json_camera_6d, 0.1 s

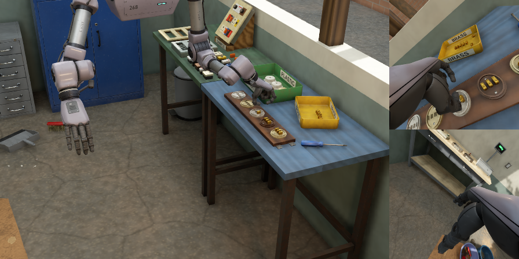R -355 36 1571, 0 86 50, 42 46 -78, 96, tips 15 -12 123, 26 105 124, 5 106 125, -16 106 122, -40 102 103. L 298 -108 2142, 0 87 50, -92 20 -35, 13, tips 15 -27 109, 23 -66 109, 5 -44 74, -11 -40 66, -27 -38 59. Base. Camera 1820, 0 -86 -50
{"right": {"position": [-0.355, 0.036, 1.571], "rotation": [0.906, -0.215, 0.366, 0.424, 0.457, -0.782], "gripper": 0.096, "thumb": [0.015, -0.012, 0.123], "index": [0.026, 0.105, 0.124], "middle": [0.005, 0.106, 0.125], "ring": [-0.016, 0.106, 0.122], "little": [-0.040, 0.102, 0.103]}, "left": {"position": [0.298, -0.108, 2.142], "rotation": [0.400, 0.456, -0.795, -0.916, 0.201, -0.347], "gripper": 0.013, "thumb": [0.015, -0.027, 0.109], "index": [0.023, -0.066, 0.109], "middle": [0.005, -0.044, 0.074], "ring": [-0.011, -0.040, 0.066], "little": [-0.027, -0.038, 0.059]}, "base": [0.000, 0.000, 0.000]}

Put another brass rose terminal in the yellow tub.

{"right": {"position": [-0.355, 0.036, 1.570], "rotation": [0.906, -0.215, 0.365, 0.424, 0.456, -0.783], "gripper": 0.096, "thumb": [0.015, -0.012, 0.123], "index": [0.026, 0.105, 0.124], "middle": [0.005, 0.106, 0.125], "ring": [-0.016, 0.106, 0.122], "little": [-0.040, 0.102, 0.103]}, "left": {"position": [0.282, -0.088, 2.157], "rotation": [0.494, 0.443, -0.748, -0.869, 0.249, -0.427], "gripper": 0.013, "thumb": [0.015, -0.027, 0.109], "index": [0.023, -0.066, 0.109], "middle": [0.005, -0.044, 0.074], "ring": [-0.012, -0.040, 0.065], "little": [-0.027, -0.038, 0.059]}, "base": [0.000, 0.000, 0.000]}
